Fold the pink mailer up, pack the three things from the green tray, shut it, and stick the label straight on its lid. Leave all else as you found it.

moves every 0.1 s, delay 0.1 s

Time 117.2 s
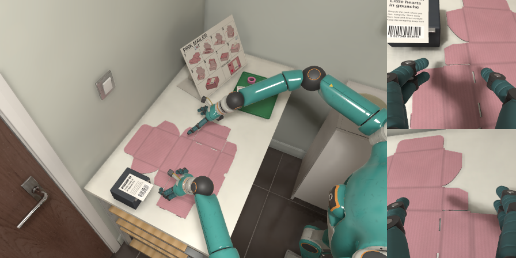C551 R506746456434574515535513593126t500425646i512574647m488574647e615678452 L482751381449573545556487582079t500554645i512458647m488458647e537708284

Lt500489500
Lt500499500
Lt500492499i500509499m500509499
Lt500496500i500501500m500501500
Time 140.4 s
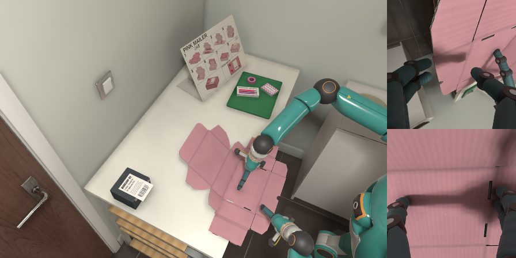C551 R559767402488599506543499590126t500425646i512574647m488575646e623680436 L579767357488571570423450538059t500538646i512463646m488462647e574732243

L480509510
Rm500493503 L481498509
Rt500501501 L488489506
L493484503500500499500e490487504
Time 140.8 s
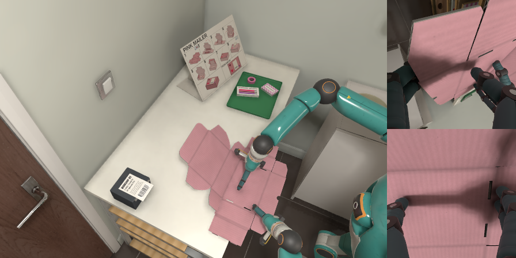C551 R559767401488599507543499590126t500424645i512574647m488575646e623680436 L573771360488571570423450538059t500538646i512463646m488462647e574733245

L495481503500501498500
Rt500501501m500493503 L494481503500501495500m500504500
L491482505500501492500
L491484507500502491500m500506499
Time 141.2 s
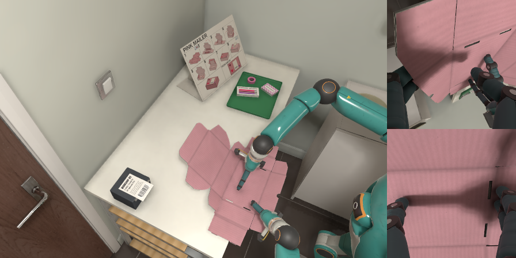C551 R559767402488599507544499590126t500425645i512574647m488575646e623680436 L570764361492571570421452539061t500538646i512462646m488459647e570728246

Rm500492503 L493485509500502492500m500507499
L495485511500501493500m500509499
Rt500501501 L496486512500501493500
L496487513501501493500m500510499
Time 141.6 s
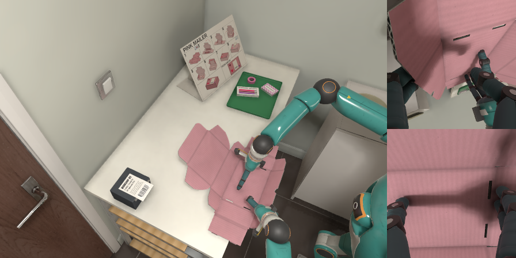C551 R559767402488599507543499590126t500425645i512574647m488575646e623679436 L568759363500572569418460541062t500538646i512462646m488458647e566723249

L496488514501501493500m500510499
Rt500501500m500491503 L493491512501501493500m500510499
L490495510501500493500i500503500m500510499
Rm500490504 L488499509500500493500i500504500
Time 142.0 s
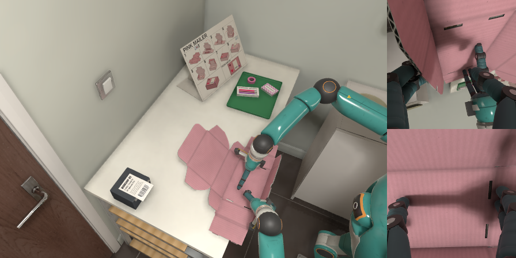C551 R559767402488599507542499591126t500425646i512574647m488575646e623679437 L566755368509572569415469543061t500538646i512460647m488461647e564722253

L487500508500500493500i500505500
L487500508501500493500i500506500
L487501509501500493500e498500509
Rm500489503 L487502508501501493500i500508500
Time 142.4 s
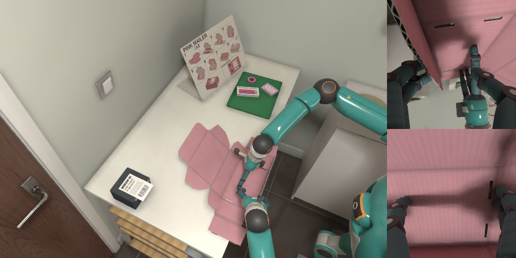C551 R559767402488599507543499590126t500425645i512574647m488575647e623680436 L561756370516570569413477543060t500538646i512459647m488464646e563723257

L488504508501500493500m500505499
L489505507501500494500i500510500m500503500
L489505507501500495500m500502500
Rm500489504 L490504507501500496500i500511499m500498500
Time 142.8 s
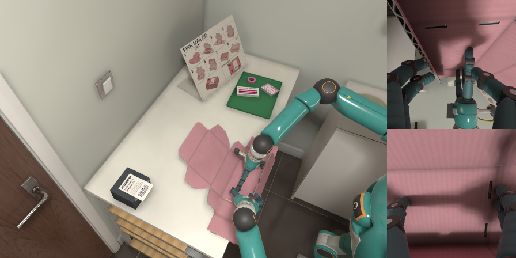C551 R559767402488599507544499590126t500424645i512574647m488575646e623680436 L557757373523568569412485544059t500538646i512458647m488467646e563724260

L492504506500499497500i500513499m500495501
L495503504500499498500
Rm500488504 Li500515499m500496501
Rt500502501 L498501503i500516498m500498500
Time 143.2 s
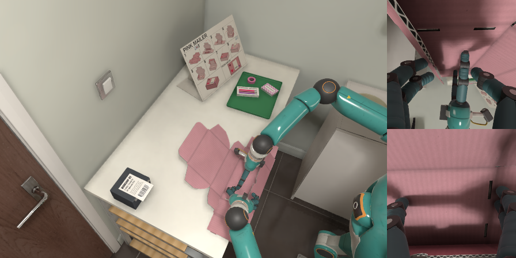C551 R559767402488599507544499590126t500424645i512574647m488575646e623680436 L554759374527567569411490545061t500538646i512457647m488465647e562725263

Li500517498
L498500503
Lt500502500m500498500
Rt500503501 L499500500501500501500t500510500i500505499m500490500
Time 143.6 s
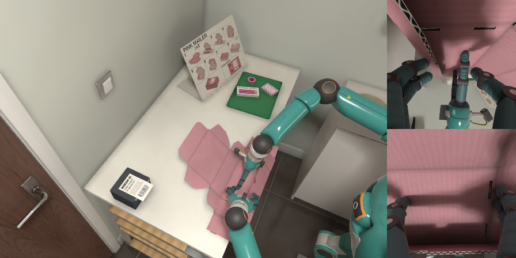C551 R559767402488599507544499590126t500424645i512574647m488575646e623680436 L554758374527567569411490545060t500538646i512460647m488463647e562725263

Rm500488504 L501498496500500503500t500518500i500494501m500482500
L500498488500499503500t500524500i500480502m500475500
L497500480t500527500i500468501m500475500
R503510499500499500500m500487505 L490506471499500498500t500526497i500464495m500472495
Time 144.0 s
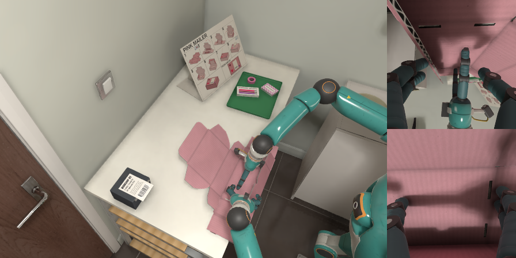C551 R559767402488599507544499590126t500424645i512574647m488574646e623679436 L554757373525567570411488544086t500554646i512455648m488447647e563724261

R503510498500499501500 L483510465499501495500t500527490i500458482m500472489
R503510499501499503500 L479511463499501493500t500525485i500457471m500470484
R503510499502499504500t500504502 L478512463499501492500t500524482i500464471m500475484
R503510499503499505500 L480515471496501494500i500487489m500483489
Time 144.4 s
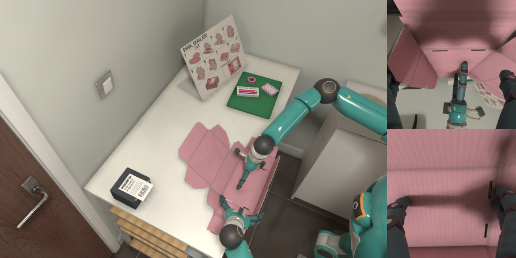C551 R559767402486599508544499590126t500425645i512574647m488575646e623679436 L549759361528566569411492544126t500582641i512415640m488419642e565723252

R502511499503499506500 L483520482492501497500i500503502
R502511500502499506500 L487521493490501500500i500504504
R502511500502499505500m500486504 L490518499491501502500
R501512501503500505500t500503501 L493512501494501502500
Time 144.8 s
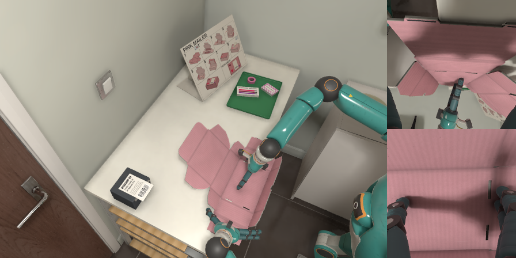C551 R559767402477596513544499590126t500425646i512574647m488575647e624677437 L541767349534570563411502546126t500602626i512398629m488398629e565723252

R501512500502499506500 Li500498497
R501512500502499506500m500486504 L499502501499500500500
R501512501502499506500m500485505 L499501501
R501513501502499506500
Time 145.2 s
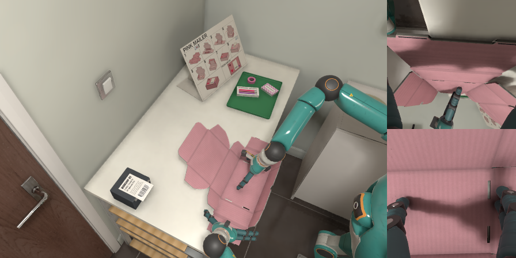C551 R559767401469593517544498590126t500425646i512574647m488575646e624676437 L540771349533574558411503546126t500602626i512399631m488398629e564723255

R500513501502500506500m500484505
R500513502502500506500e499505500
R500513502502499506500
R500513501502499506500
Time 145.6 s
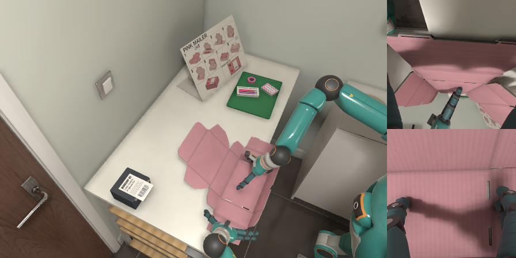C551 R559767401461589522544497590126t500425645i512574647m488575646e624676437 L540770349533574558411503546126t500602626i512400632m488398629e564723255

R501513501501499505500m500483505
hold
Rm500483506
Rt500504501
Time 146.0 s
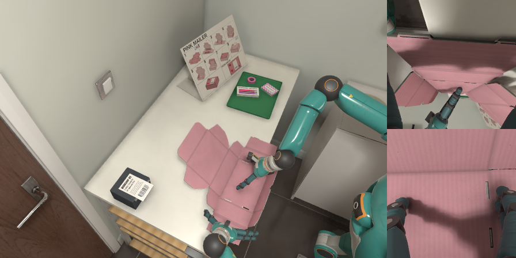C551 R559767401455586525544497590126t500425645i512574647m488575646e624676437 L540770349533574558411503546126t500602626i512400632m488398629e564723255

hold
Rm500482506
R500513502
hold
Rt500504502 L498501501
Rm500481505
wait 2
L499502508500499500500
Rt500505502 L499502516500497499500
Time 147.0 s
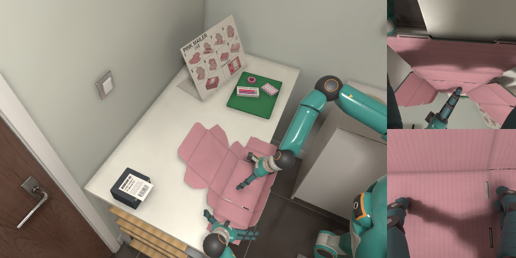C551 R559767401455586525544497590126t500424645i512574647m488575646e624676437 L540770349533574558411503546126t500602626i512400632m488398629e564723255

Rm500481506 L498503523501497498500
L496503525501499498500
L493502526502503498500
Rm500480506 L492503527503507498500
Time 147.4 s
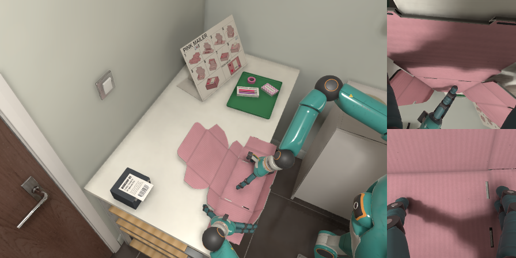C551 R559767402455586525544497590126t500425645i512574647m488575646e624676437 L539771355533573560410505544126t500602626i512400632m488396627e563724261

L496504527503512498500m500503503
L502504526503515498500
Rm500478506 L509503523503515499500m500504503
Rt500501500 L511504517502511500500
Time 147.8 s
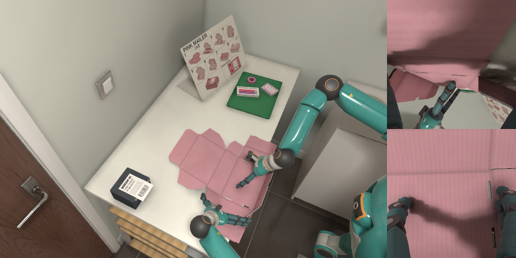C551 R559767402454585524544498590126t500428646i512574647m488576646e625676438 L537771365547568556420506559126t500602625i512400632m488395626e560724278

L512505510502504502500m500506504
Rt500499500m500477506 L517507505502499503500m500505503
L520508502502497504500m500503502
Rm500475507 L520508501502495504500i500495495
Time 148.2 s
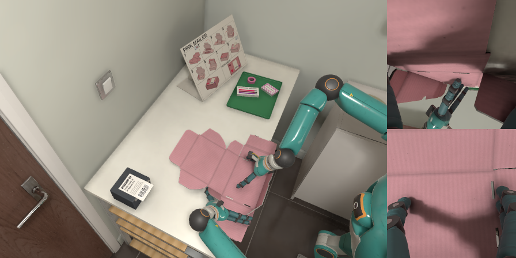C551 R559767402454586524543498590126t500427646i512574647m488577645e625676438 L541771368551566554425505566126t500603625i512400632m488400630e560725281

Rm500475507 L519508504502491504500t500499501i500494494
R500513498498501500500m500474507 L517509509502488504500i500494493m500499499
L514510512502488504500i500495493m500498499
Rt500505502m500474507 L512508512502490503500i500497495
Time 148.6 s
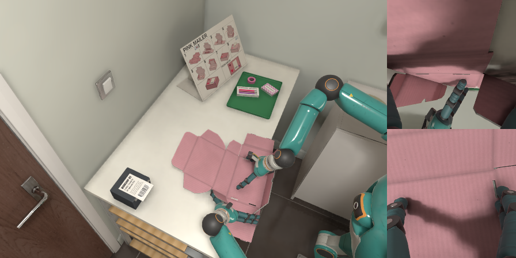C551 R559767403454585524542498591126t500423645i512574647m488576646e625676438 L547771368543567560417502556126t500601626i512396627m488401630e562728271

Rm500472507 L508506510502493503500i500501498m500497498
Rt500507503 Lt500501499i500504501
Rm500470508 L504505507t500501498i500504500
Rt500508503m500469508 Lt500502498i500503500
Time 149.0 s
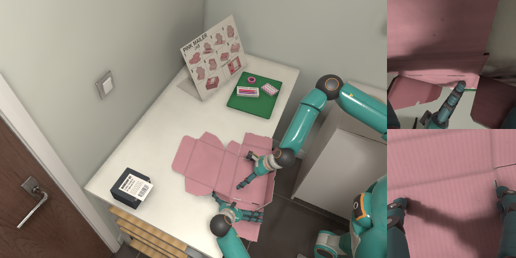C551 R559767403453585523542498591126t500422644i512574647m488578645e625677439 L549772370537567564413501550126t500600627i512390621m488397628e563729268

Rm500468508 Lt500496503i500511507
Rm500467508 L504504507502498502500t500489510i500521515
Rt500509503m500466508 L503504507i500521516
Rt500510504m500465508 L503504507503497502500t500489510
Rm500464508 L501504507503497502500t500486510
Rt500511504 L500504507503496502500t500486509
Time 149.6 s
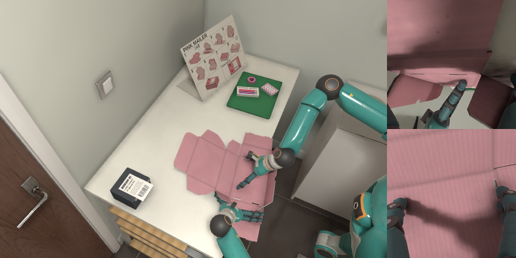C551 R559767403453585523542498591126t500422644i512574647m488578645e625677439 L549771369538567564413501550126t500593634i512394626m488397628e563729268

Rm500463508 L499503506503496502500t500492504i500506505m500504503
Rt500512505m500462509 L499503505503497501500
Rm500461509 L499503505t500495502i500507505m500506504
Rt500513505m500460508 L498502504502497500500
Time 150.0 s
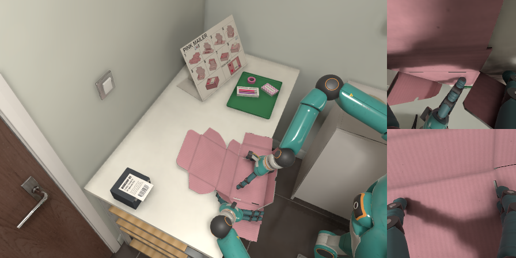C551 R559767403453585523542498591126t500422644i512574647m488578645e625677438 L549771370537565566413501549126t500585639i512396627m488398629e564729267

Rm500459508 L498501504502497500500
Rt500514505 L498501503502497500500
Rm500458508 L498501502
Rt500515505m500457508 L497500502502498500500m500501501
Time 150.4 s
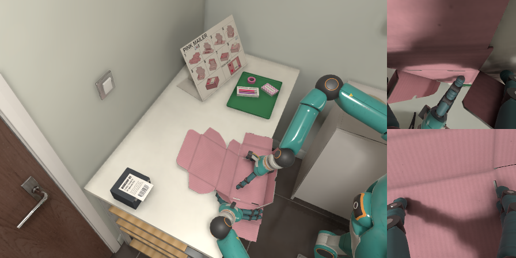C551 R559767403453585524542498591126t500422645i512574647m488578645e625677438 L548770370537564568412501547126t500582641i512399629m488403632e564730266

Rm500457508 L497499502502498500500
Rt500515505m500457508 Lt500499501i500504503
Rm500457508 L499499501501498501500
Rm500457508 Lm500502502
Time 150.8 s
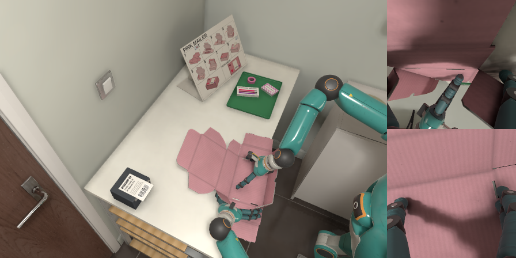C551 R559767403454585524543498590126t500424645i512574647m488576646e625677438 L548770370537562569411501546126t500581641i512401631m488403632e564730266

Rm500457507 L499500502t500499501i500504503
Rt500514505 L499500502501500500500m500503502
hold
Lt500498500
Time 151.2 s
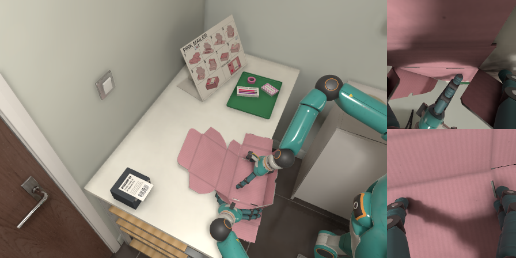C551 R559767403454585524543498590126t500424645i512574647m488574647e625676438 L547769370536562570411501545126t500580642i512402632m488403632e565730265

Lt500498501
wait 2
L499501501
hold
L498501500
L498501499
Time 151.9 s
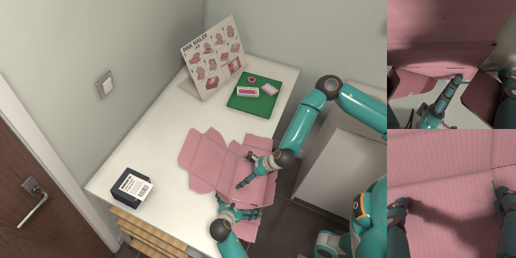C551 R559767403454585524543498590126t500424645i512574647m488574647e625676438 L547769370536562570411501545126t500580642i512402632m488403632e565730265

Rt500514504
Li500504502
Rt500513504m500460506 Lm500503502
Rm500461506 L499501501
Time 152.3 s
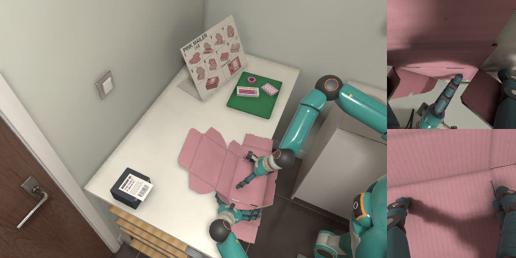C551 R559767402454585525543498590126t500425646i512574647m488572647e625676438 L547769370536562570411501545126t500580643i512403632m488404633e565730265

Lt500498501i500503502
Rt500512504m500462506 Li500503502m500503502
Rm500463506
hold
Rt500511504m500464506
hold
Rm500465506
L499501501
Rt500510503m500466506 L498501500
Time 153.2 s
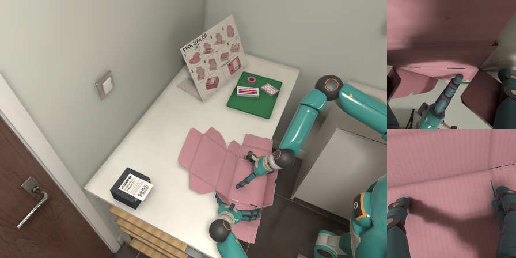C551 R559767403454585525544498590126t500426646i512574647m488572648e625676438 L547769369536562570411501545126t500579643i512404632m488404633e565730265

L498501499
Rm500467506 L497501499
hold
Rt500509503m500468506 Li500503502m500503502
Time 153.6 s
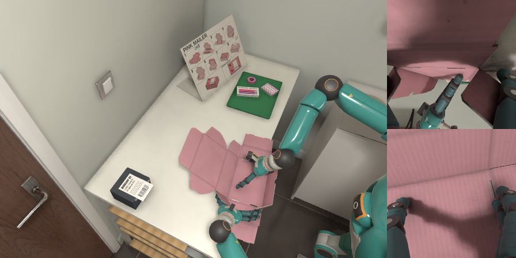C551 R559767402454585525544497590126t500425646i512574647m488571648e625676438 L547769369536561570411501545126t500578643i512404633m488404633e565730264

L498501500t500499500
Rm500469506
Rm500470506
hold
Rt500508503m500471506
hold
Rm500472506
hold
Rm500473505
R501513497498500499500 L498501500500501501500t500507497i500501501m500500501
R501513497498502499500t500507503m500474505 L497502500500503500500t500517489i500496498m500496498
R500513497498503499500 L496502501500504500500t500523483i500494496m500493495
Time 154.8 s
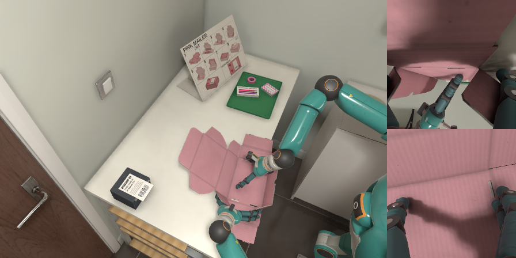C551 R559767402454585525544497590126t500425646i512574647m488571647e624677437 L547769369536562570411500545126t500578643i512404633m488405633e565730264

R500513497498504499500t500508503m500476505 L497503501500505500500t500521483i500494495
R500513497498505500500m500477505 L497503501499506500500t500516486i500494495m500495496
R500513497498505500500m500478505 L497503500499506499500t500510490i500494495
R499513498498506500500m500479505 L497503500499506499500i500493495
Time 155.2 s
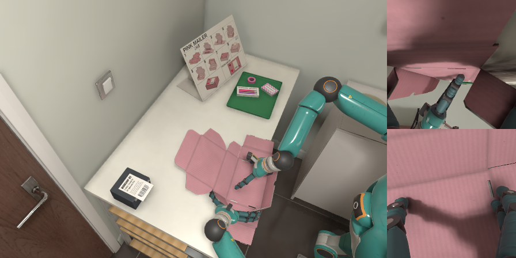C551 R558767402455585527547497588126t500424645i512574647m488570648e623677436 L546770369540561568413501550126t500600627i512402631m488399629e564730268

R499513498498506499500m500480505 L498503501500506500500t500506493i500494495
R499513497498507499500t500508503 L497503501500506500500
R500513497498507500500m500481505 L497503501500506500500i500501500
R500513498498506500500m500482505 L498503502499505500500m500501501
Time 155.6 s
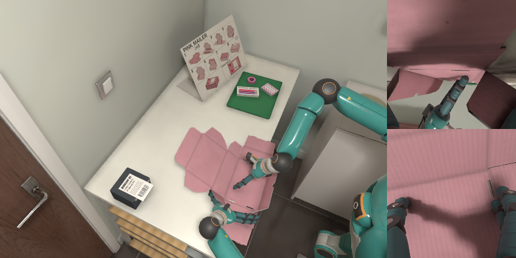C551 R557767401457585530553497585126t500424645i512574647m488570648e622678434 L544771368547562563419502558126t500601626i512397628m488396627e563729273

R500513499498505499500 L499503502499503500500t500507493
R501513499m500483505 L499502502500502500500i500498499m500502501
hold
Rt500507502m500484505 Li500498498m500502501
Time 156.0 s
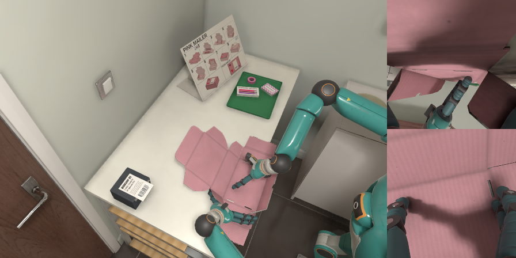C551 R557767401458585531556497583126t500425646i512574647m488571648e621678433 L544771368551562560422503562126t500602625i512399629m488396627e562728276

hold
Rt500506502m500485505
L502503501500499500500m500497498
R502514499500503499500m500485504 L504503501i500498498
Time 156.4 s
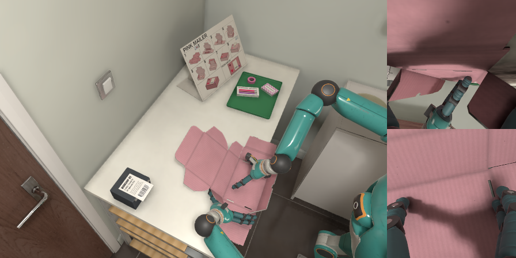C551 R557767400458585531556497583126t500425645i512574647m488572648e621678433 L544771368551562560422503562126t500602625i512399629m488400630e562728276

R502515499m500486504 L507503501500498501500m500497497
R501515500500502498500 L510503501501497502500i500497498
Rt500505502m500487504 L511503500501497502500i500497497m500499499
L510502499501497501500i500498499
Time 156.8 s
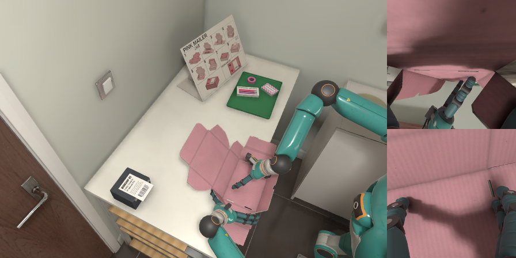C551 R557767400458585532557497582126t500425645i512574647m488571648e621678433 L547771368548562562420502560126t500602625i512397628m488400630e563729273

Rm500488503 L508502500501498501500i500501501m500496497
Rm500489503 L506502500501499501500
hold
Rm500490503 L502502501
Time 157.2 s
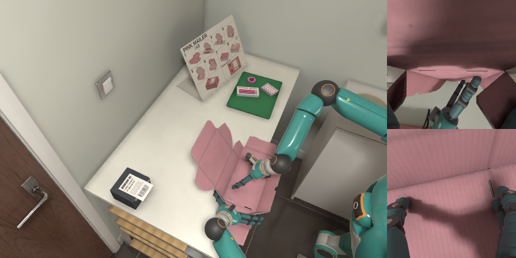C551 R557767401458585531557497582126t500425645i512574647m488572648e621678433 L549771368546562564419500559126t500602625i512397628m488397628e564730269

R502515499 Lt500505494
Rm500490503
Rm500491503 L501502501500499500500
Rt500506502 L503502504500495500500m500501500
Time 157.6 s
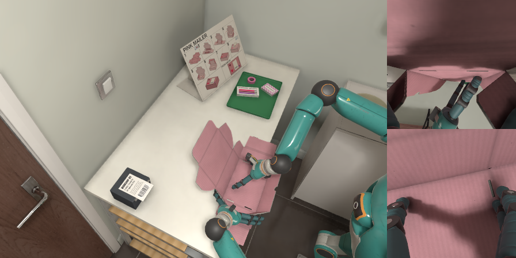C551 R557767400458585531556497582126t500425646i512574647m488572647e621678433 L550771368546561564419500558126t500602625i512398629m488396627e564730268

L506503507500491500500
Rm500492503 L507503507500490501500
R502515500t500506503 L507504507499490500500
hold
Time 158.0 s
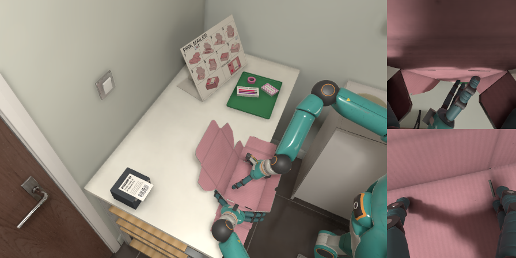C551 R557767400458585531556498583126t500426646i512574647m488573647e621678433 L551771369539561569413499550126t500602625i512398629m488400630e565731265

L503501506500497500500t500507494m500497498
Rm500491503
Rt500506502 Lm500497498
hold
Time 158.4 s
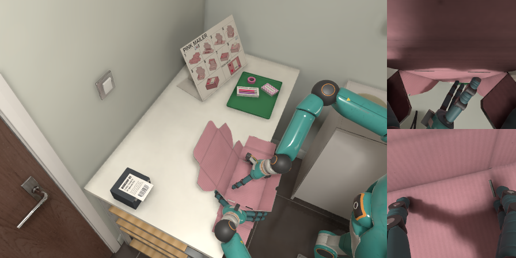C551 R557767400458585531556498583126t500426646i512574647m488574647e621678433 L552772370536562570412499547126t500603625i512398629m488396627e566732264

Rt500505502 L502501504500498500500t500497502i500506503m500501501
Rm500491503 L502501503t500488510i500513508m500503502
L501501503t500487510
Rt500504501 L501500503499498500500t500488509i500512508
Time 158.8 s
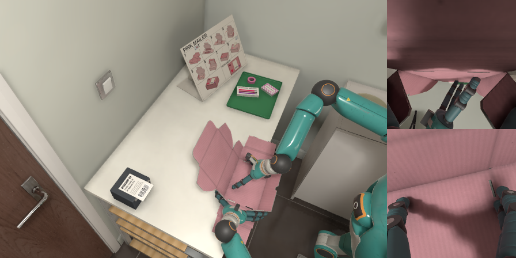C551 R557767400458585531556498583126t500426646i512574647m488574647e621678433 L552772370536561570411499546126t500601627i512403632m488395626e566732263

L501500503t500486510i500511507
L501500503499498499500t500488509i500513508
Rt500504501 L501500503t500489509i500501500
L501500503500498500500t500488508i500499499
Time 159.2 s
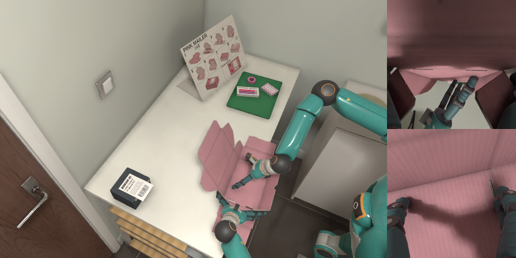C551 R557767401458585531556498583126t500425645i512574647m488574647e621678433 L551771370535562571411499545126t500592634i512414639m488398628e566731263

L501500503t500494503i500506503m500504503
Rt500504502 L501500503499498499500t500486506i500519508m500511508
R502515499501503498500 L501499503t500476510i500529511m500519513
L500498503t500473510i500529510m500521513
